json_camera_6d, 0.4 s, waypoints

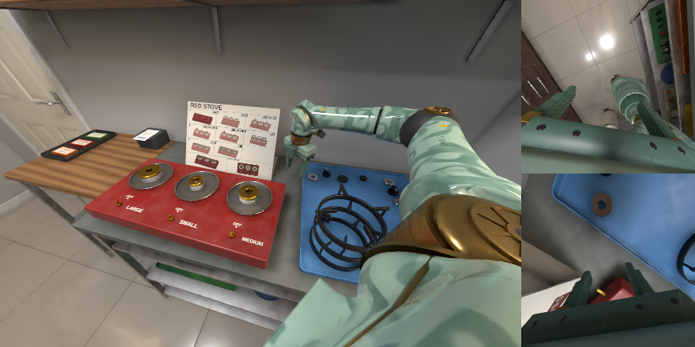R 133 -18 670, -1 77 64, 59 52 -61, 60. L -457 242 77, 0 77 64, 76 -42 50, 110. Base. Head -41 40. Camera 518, 0 -77 -64
{"right": {"position": [0.133, -0.018, 0.670], "rotation": [0.806, -0.376, 0.457, 0.592, 0.522, -0.615], "gripper": 0.060}, "left": {"position": [-0.457, 0.242, 0.077], "rotation": [-0.651, -0.487, 0.582, 0.759, -0.419, 0.499], "gripper": 0.110}, "base": [0.000, 0.000, 0.000], "head": [-0.709, 0.697]}

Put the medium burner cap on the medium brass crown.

{"right": {"position": [0.280, -0.016, 0.705], "rotation": [0.792, -0.389, 0.471, 0.611, 0.509, -0.606], "gripper": 0.060}, "left": {"position": [-0.457, 0.242, 0.077], "rotation": [-0.651, -0.487, 0.581, 0.759, -0.418, 0.499], "gripper": 0.110}, "base": [0.000, 0.000, 0.000], "head": [-0.708, 0.697]}
